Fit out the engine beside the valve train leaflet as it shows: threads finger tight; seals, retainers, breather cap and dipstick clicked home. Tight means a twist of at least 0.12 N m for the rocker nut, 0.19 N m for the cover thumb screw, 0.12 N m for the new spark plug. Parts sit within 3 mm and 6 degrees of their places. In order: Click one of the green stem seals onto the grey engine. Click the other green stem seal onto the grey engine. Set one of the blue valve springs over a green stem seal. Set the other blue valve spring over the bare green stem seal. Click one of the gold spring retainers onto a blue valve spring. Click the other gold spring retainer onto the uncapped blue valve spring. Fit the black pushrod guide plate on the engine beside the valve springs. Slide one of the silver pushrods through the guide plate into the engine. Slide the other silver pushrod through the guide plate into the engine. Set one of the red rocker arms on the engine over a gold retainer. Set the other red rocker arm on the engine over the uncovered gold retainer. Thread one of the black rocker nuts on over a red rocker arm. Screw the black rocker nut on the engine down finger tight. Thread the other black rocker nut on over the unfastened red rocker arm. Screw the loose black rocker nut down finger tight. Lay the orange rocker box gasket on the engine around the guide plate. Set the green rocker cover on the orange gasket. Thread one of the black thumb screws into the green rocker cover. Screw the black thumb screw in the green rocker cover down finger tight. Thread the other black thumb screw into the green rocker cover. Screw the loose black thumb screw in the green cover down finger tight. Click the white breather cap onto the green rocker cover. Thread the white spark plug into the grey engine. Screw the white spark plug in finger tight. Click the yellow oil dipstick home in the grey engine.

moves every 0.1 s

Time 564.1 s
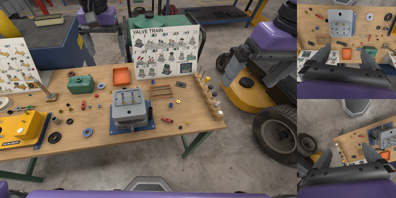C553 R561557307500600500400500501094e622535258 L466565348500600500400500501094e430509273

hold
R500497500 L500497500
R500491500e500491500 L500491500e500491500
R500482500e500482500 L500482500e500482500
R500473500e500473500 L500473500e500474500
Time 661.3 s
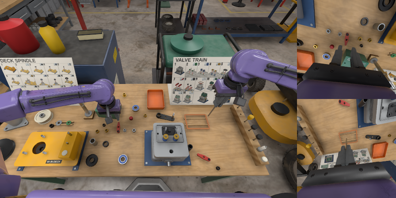C553 R572614329501600501400501499004e627550265 L457647330500600500400500493028e388571288

R427483477e475472526
R426483477e469469528
R426484477e465468528
R426485478e460468529
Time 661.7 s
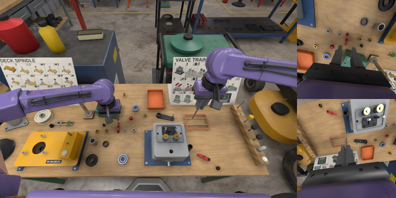C553 R549609322501600501400501499004e618541273 L457647330500600500400500493028e388570288

R426486478e456469528
R427490478e452472528
R430495478e451477527
R443505482
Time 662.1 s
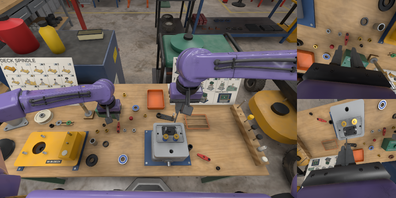C553 R528606316501600500400501499004e604531282 L457647330500600500400500493028e388571288

R458513487
R475516492
R488516496
R496512498
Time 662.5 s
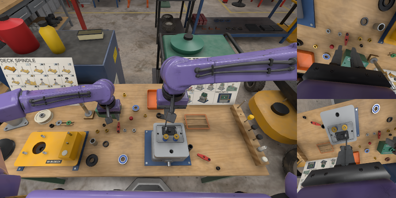C553 R519611313500600500400500499004e595530287 L457647329500600500400500493028e388571288

hold
R499504500
hold
hold
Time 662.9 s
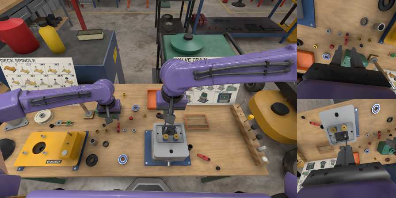C553 R519612313500600500400500499004e595530287 L457647330500600500400500493028e388571288

R500500500
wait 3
R500501499
R500502499
R500505499
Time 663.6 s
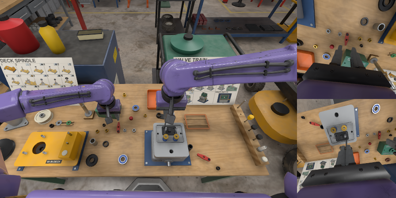C553 R519612313500600500400500499004e595530287 L457647330500600500400500493028e388571288

R500506499
R500507500
R500507500
hold
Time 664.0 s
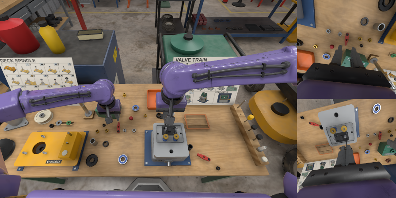C553 R519614313500600500400500499004e594531288 L457647330500600500400500493028e388571288

hold
hold
hold
R500510500e500507505
R500521500e499511509
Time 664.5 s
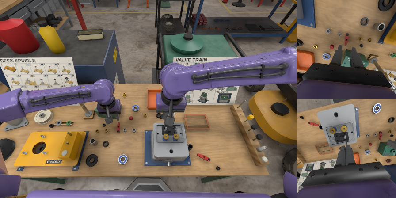C553 R519616313500600500400500499004e594531289 L457647330500600500400500493028e388571288

R500533500e497515513
R500538500e495516514
R500539499e494518514
R500536499
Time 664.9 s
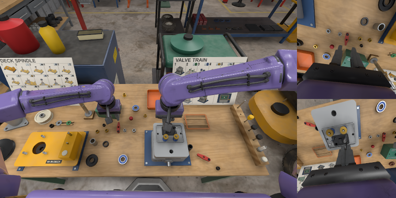C553 R519626313500600500400500499004e593536293 L457647329500600500400500493028e388571288

R500527499
R501518500
R500510500
R500506500
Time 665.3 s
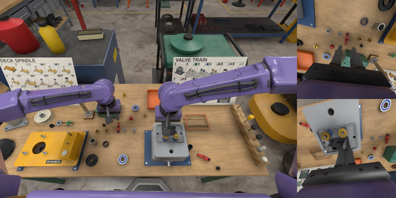C553 R519634313500600500400500499004e591539295 L457647329500600500400500493028e388571288

hold
hold
hold
R501501500500500500511
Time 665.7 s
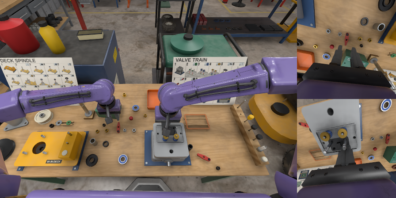C553 R519634313500600500400500499004e591540295 L457647330500600500400500493028e388571288

hold
hold
R500500500
R500494499
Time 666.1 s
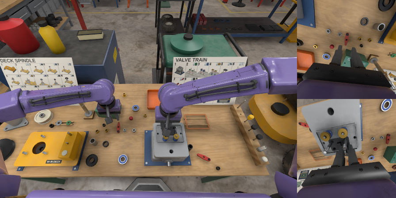C553 R519635313500600500400500499015e591540295 L457647329500600500400500493028e388571288

R499484499
R500472500
R501462500e508485487
R507461502e514487484
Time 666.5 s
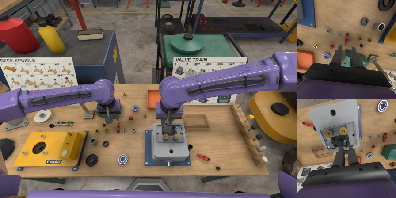C553 R519626313500600500400500499015e592536293 L457647330500600500400500493028e388571288

R517467506e521492483
R533477513500500500508e530499480
R549486520e539508477
R561494524e545515473
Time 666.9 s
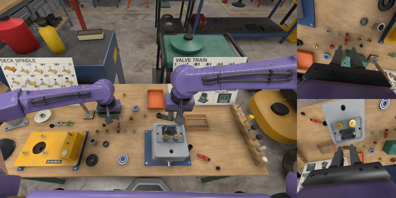C553 R530619317499600500400499499023e601535287 L457647330500600500400500493028e388571288

R569501526e545521472
R571505527e542523471
R572507527e538525472
R572509528e533525474
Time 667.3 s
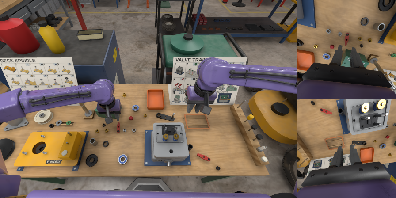C553 R551619326499600500400499499023e615542278 L457647330500600500400500493028e388571288

R573509528e528525476
R573510528e523522478
R573510528e519522481
R573510528e516520483
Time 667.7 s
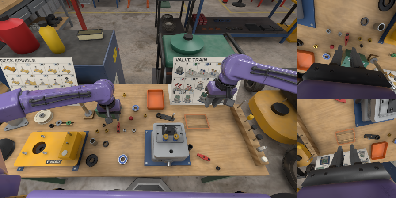C553 R573622335499600500400499499023e623549270 L457647330500600500400500493028e388571288

R573510528e512518488
R573510528e508514492
R573510528e505513497
R573509528e502510501
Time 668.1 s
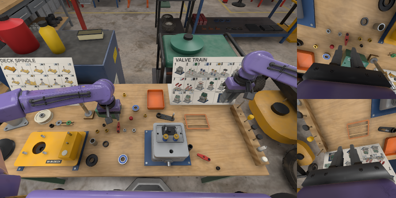C553 R596625344499600500400499499023e627555267 L457647330500600500400500493028e388571288

R573509528e499509507
R573510528e496507512
R573511528e493507517
R572514528e490510522
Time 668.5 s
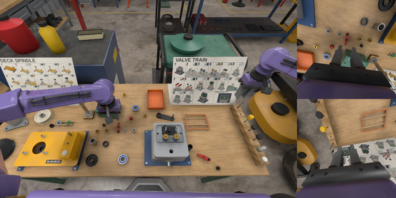C553 R618628353499600500400499499023e626557270 L457647330500600500400500493028e388571288

R570517528e486514529
R562522525
R549526520
R532527513
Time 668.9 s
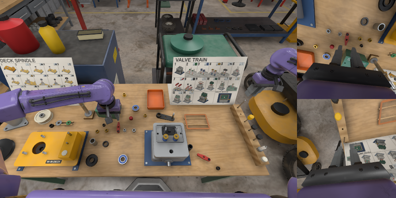C553 R636635360499600499400499499023e621562279 L457647329500600500400500493028e388570288

R517522508
R508516504
R502510502
hold
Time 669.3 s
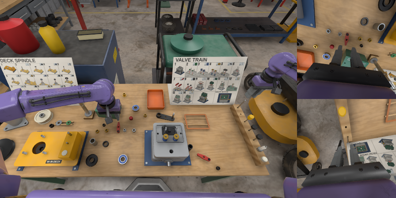C553 R640640361499600500400499499023e619565282 L457647330500600500400500493028e388570288

R500503500
hold
hold
hold
R497509497
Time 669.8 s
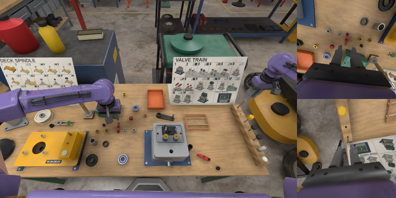C553 R640641361500600500400500499023e619565282 L457647330500600500400500493028e388571288

R494518495
R494527494
R496529496
R498523498
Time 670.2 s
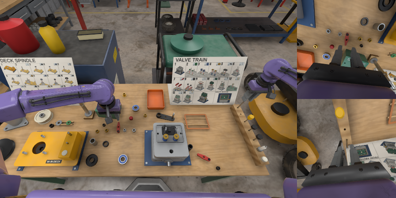C553 R638647360500600500400500499023e619567282 L457647330500600500400500493028e388571288

R499516500
hold
hold
hold
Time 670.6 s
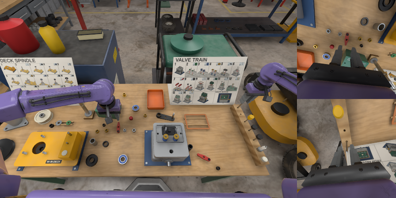C553 R638651360500600500400500499023e619569283 L457647329500600500400500493028e388570288

R500500500500500500476
hold
hold
hold
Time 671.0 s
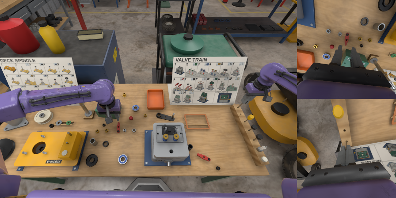C553 R638651360500600500400500499004e619569283 L457647330500600500400500493028e388571288

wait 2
R500490499
R500479499
R500466499
R498459499e506485491
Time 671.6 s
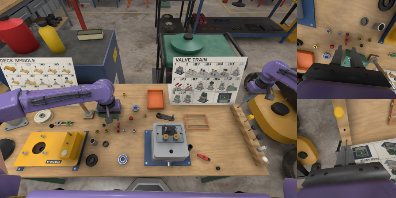C553 R638647360500600500400500499004e620566281 L457647329500600500400500493028e388570288

R492458497e507483488
R483460493e510484484
R469464487e512482479
R455467481e514483473
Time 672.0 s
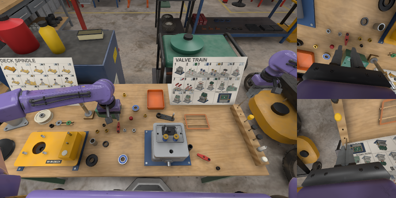C553 R634634358500600501400500499004e623561276 L457647329500600500400500493028e388571288

R444471476e514487472
R438474473499500500500
R435478472
R434480471
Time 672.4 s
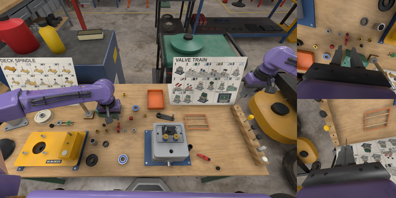C553 R616625351501600501400501499004e627557268 L457647330500600500400500493028e388571288

R433482471
R433482471e502492491
R433482471
R433482471
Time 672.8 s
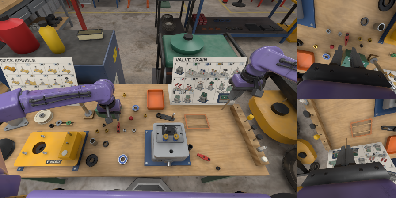C553 R595620342501600500400501499004e628554265 L457647330500600500400500493028e388571288

R433482472
R433482471
R433483471e488480511
R433482471e485479514
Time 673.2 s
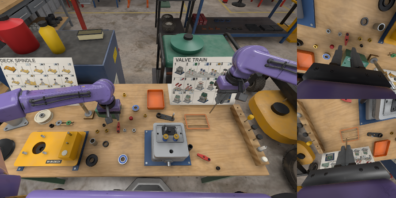C553 R575614333501600500400501499004e625548266 L457647330500600500400500493028e388570288

R433482471
R433483471
R433484471
R433486471e469471520
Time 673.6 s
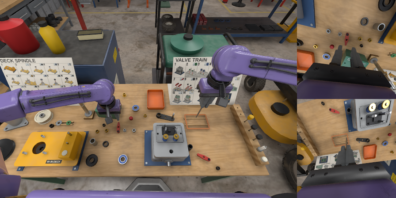C553 R554609324501600500400501499004e618540272 L457647330500600500400500493028e388571288

R434490471e466474522
R438495473e465478522
R450505478
R464512484
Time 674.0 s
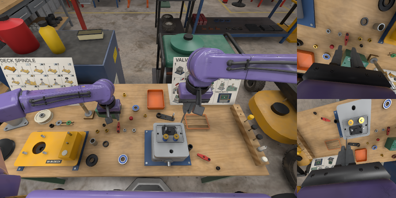C553 R536606316501600500400501499004e608532278 L457647330500600500400500493028e388571288

R479516490
R490515495
R496512498
hold
